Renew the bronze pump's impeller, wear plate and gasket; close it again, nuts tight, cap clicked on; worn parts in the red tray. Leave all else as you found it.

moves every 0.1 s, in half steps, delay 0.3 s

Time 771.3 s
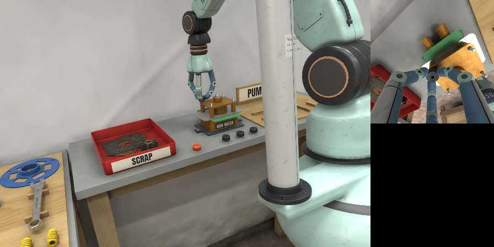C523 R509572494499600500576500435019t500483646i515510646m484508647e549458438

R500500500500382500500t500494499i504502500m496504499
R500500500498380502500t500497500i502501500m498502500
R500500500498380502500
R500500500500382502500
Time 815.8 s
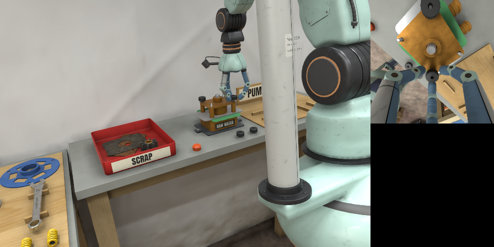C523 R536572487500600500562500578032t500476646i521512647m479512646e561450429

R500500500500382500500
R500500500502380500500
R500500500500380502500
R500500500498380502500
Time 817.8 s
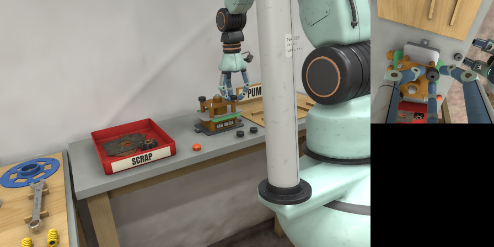C523 R536572487499600500515500401032t500476646i521512646m479512646e562450430

R500500500500524498500t500504500
R500500500500542500500t500504500i496497500m504498500
R500500500500576500500t500504500i499500500
R500500498500604498500t500499500m500499500
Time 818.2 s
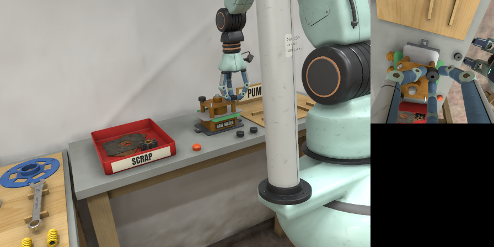C523 R536572487500600500511500401025t500479646i518510647m482510646e561450430

R500500498500616498500t500506497i489495495m508495496
R500500500500620498500t500514493i480490489m517490490
R500500500500620498500t500520490i475487485m523486485
R500500500500620500500i477487485
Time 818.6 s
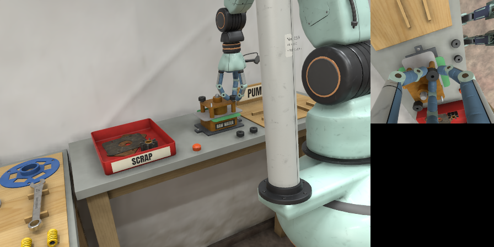C523 R536572487500600500451500413024t500480647i518509647m483510647e561450429

R500500500500620500500m521486486
R500498498500620498500i477489486
R500498498500618498500
R500500498500620500500
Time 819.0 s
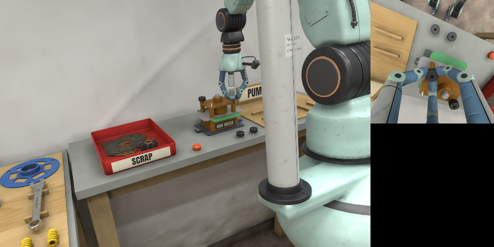C523 R536572488500600500401500485020t500482646i516508646m486509646e561450430

R500500498500620500500
R498498498500622498500
R498498500500620498500
R498500500500618500500
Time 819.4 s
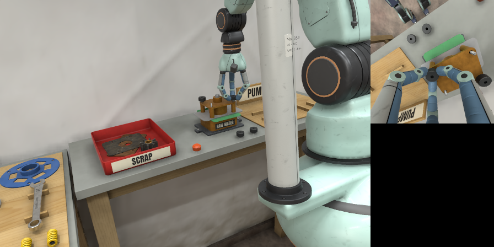C523 R536572488500600500426500567020t500482646i516508646m486509646e561450430

R498498498500620500500
R498498500500618498500m520485486
R498500500500620498500
R498498500500620500500
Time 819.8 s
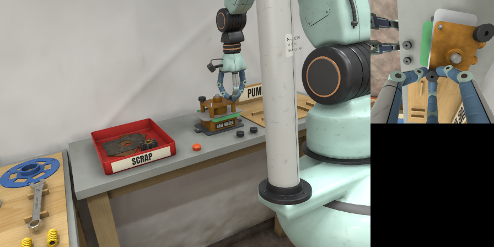C523 R536572487500600500506500600019t500482646i516508646m485509646e561450430

R498498500500620500500
R498498500500620498500
R498498500500618498500
R498500500502618498500
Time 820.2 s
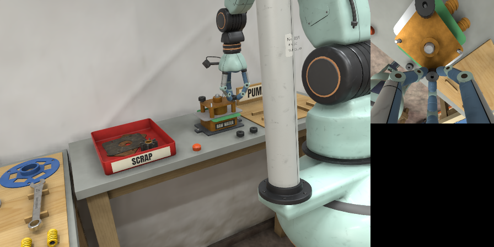C523 R536572487500600499582501557019t500482646i516508646m485509646e561450430

R498498500502620498500
R498498500500616500500
R500498502500600500500
R500498500500576500500
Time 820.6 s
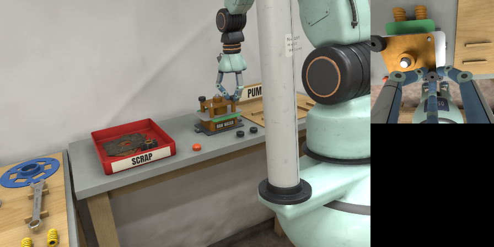C523 R536572487500600500596500472019t500482646i516508646m485509646e561450430

R498498500500544500500
Rt500515492i480490488m516486489
Rt500514493i482491490m514487490
Rt500515492i481490489m516486489
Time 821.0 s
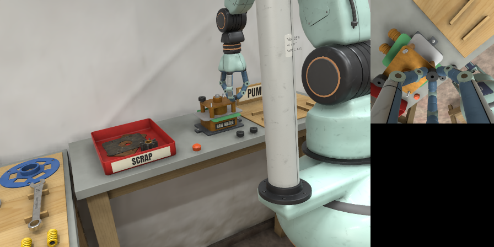C523 R536572487500600500558500419019t500482646i516508646m485509646e562450429

Rt500512494i484492492m513489492
R500498500500496500500t500504498i494497497m505496497
R500498500500488500500t500499500i501500500m499501500
R500500500500468500500t500497500i503502500m497502500
R500500500500444500500t500496500i503502500m497502500
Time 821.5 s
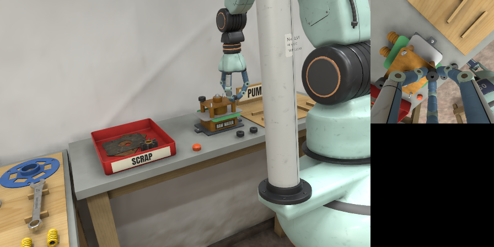C523 R536572487500600500556500417020t500482646i516508646m485509646e562450429

R500500500500414500500
R500500500500392502500i502501500m498501500
R500500500500382502500t500499500m498501500
R500500500500382500500i501501500m498501500
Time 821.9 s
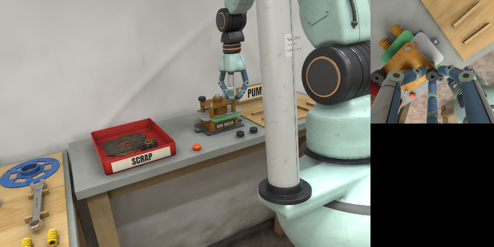C523 R536572487500600500574500433026t500479646i519510647m482511646e562450429

R500500500500380500500t500499500
R500500500500380502500
R500500500500382502500
R500500500500380500500
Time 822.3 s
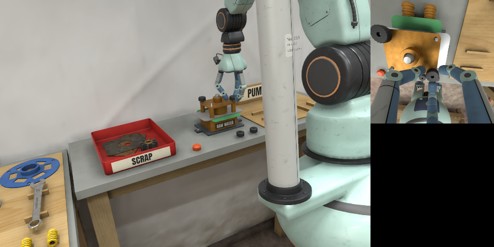C523 R536572487500600500599500511031t500477646i521511647m480512646e562450429

R500500500500382500500
R500500500498380502500
R500500500498382502500
R500500500500382500500
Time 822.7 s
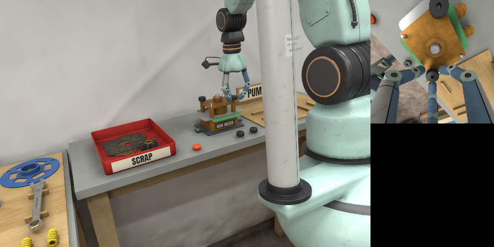C523 R536572487500600500554500584032t500476646i521512647m480512646e562450429

R500500500500380500500
R500500500500380502500
R500500500500380502500
R500500500500380502500
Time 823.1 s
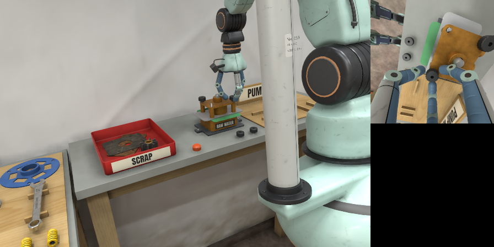C523 R536572487500600500468500595032t500476646i521512647m480512646e561450429

R500500500500380500500
R500500500500380500500
R500500500500380502500
R500500500500382502500
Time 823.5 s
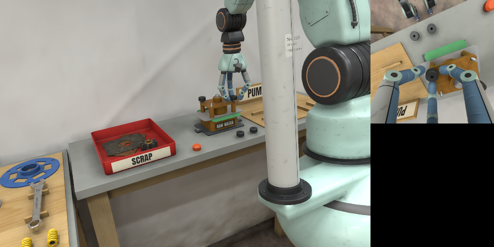C523 R536572487500600500406500534032t500476646i521512647m480512646e562450429

R500500500500382500500
R500500500500382500500
R500500500500380502500
R500500500500386502500
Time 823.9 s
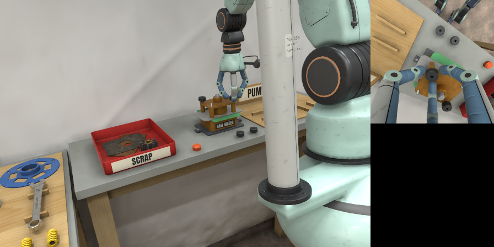C523 R536572487500600500415500447032t500476646i521512647m480512646e562450429

R500500500500410500500
R500500500500442500500
R500500500500470500500
hold
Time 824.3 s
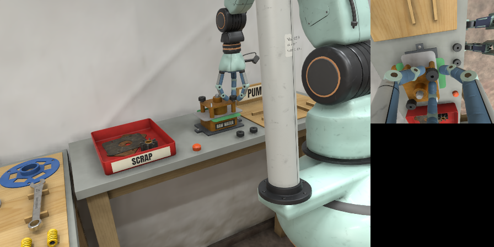C523 R536572487500600500486500401032t500476646i521512647m480512646e561450429

hold
R500500500500502502500t500504500i495498500m503498500
R500500500500508500500
R500500500500522500500
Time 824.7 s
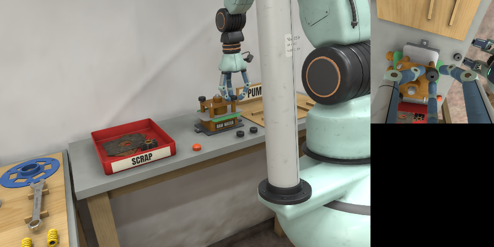C523 R536572487500600500514500401032t500476646i521512647m480512646e561450430

R498500500500542500500t500504501i495497500m503498501
R500500500500576500500t500504501i499500500m503498501
R500500500500604498500t500499500m504497500
R500500500500616498500t500499499m505497499
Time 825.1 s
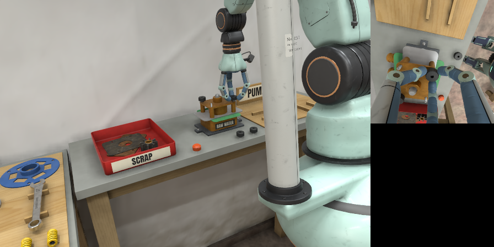C523 R536572487500600500506500400025t500479646i517510647m482511646e561450429

R498500500500618498500t500509496i489494495m509494495
R500500500500620500500t500517493i480489489m516490490
R500500500500618500500t500523489i474485483m523486484
R500500500500620498500m522486485
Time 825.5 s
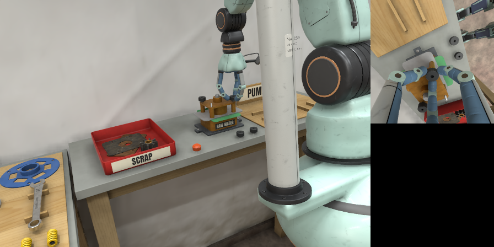C523 R536572487500600500441500420024t500479647i518510647m484510647e561450429

R500500500500618498500i476485484
R500500498500620498500
R500500498500620500500t500520490
R500500500500622500500
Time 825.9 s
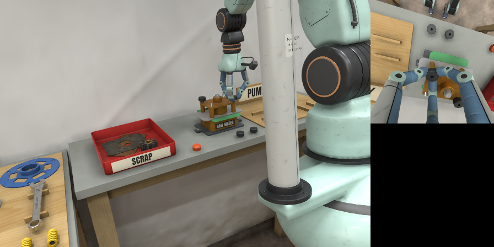C523 R536572487500600500400500496019t500482646i516509646m486509646e561450430

R498500500500620500500
R498500498500620498500
R498500498500620498500
R498500500500618500500
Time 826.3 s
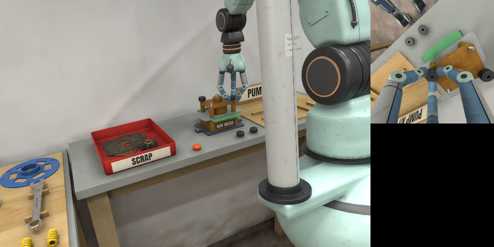C523 R536572488500600500435500576019t500482646i515509646m486509646e561450430

R498500500500620500500
R498500500500622500500i478484485m523485485
R498500500500618498500
R498500500500620498500
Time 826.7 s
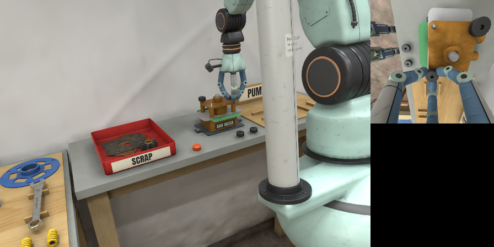C523 R536573487500600500518500598019t500482646i515509646m485509646e561450430

R498500500500622498500
R498500500500622500500
R498500500502618500500
R498500500500618498500
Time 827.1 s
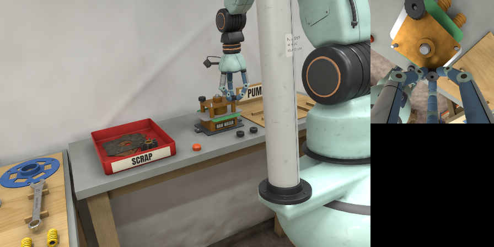C523 R536573487500600500588500547019t500482646i515509646m485509646e561451430

R498500500500616498500
R498500500500596498500
R498500500500570500500
R498500500500538500500
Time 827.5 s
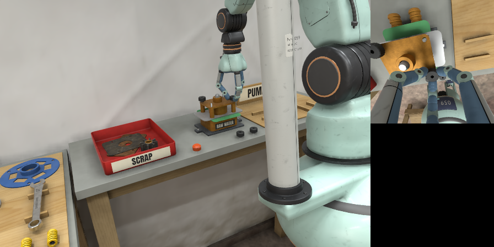C523 R536573487500600500592500460019t500482646i516508646m486509646e561450430

R500500500500514500500m521484485
hold
Rt500518491i480485487m518485487
Rt500511495i487490493m512491493
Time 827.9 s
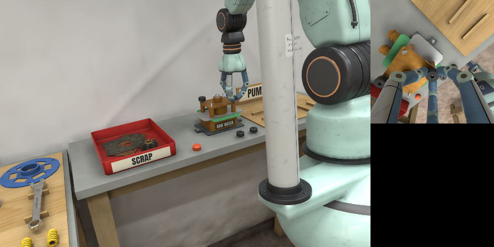C523 R536573487500600500558500418019t500482646i516508647m486509646e561450430

R498500500500496500500t500504499i495497498m504497498
R498500500500488500500t500499500i501501500m499501500
R498500502500468500500t500497500i502501500m498502500
R500500500500442500500t500495500i504501500m496502500
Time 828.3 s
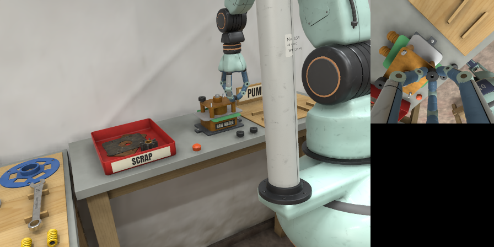C523 R536573487500600500557500418020t500482647i516508647m485509646e562450430

R500500500500414500500t500494499i505502499m495503499
R500500500500394502500t500497500m495502500
R500500500500384502500i502502500m497501500
R500500500500380502500i500501500
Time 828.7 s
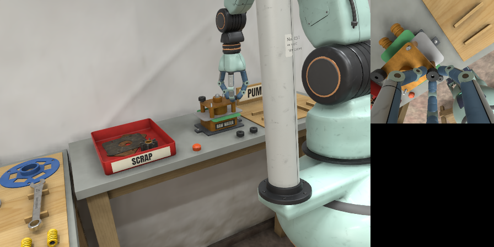C523 R536572487500600500575500434026t500479647i518510647m483511647e561450430

R500500500500380500500
R500500500500380500500
R500500500500380502500
R500500500500382502500
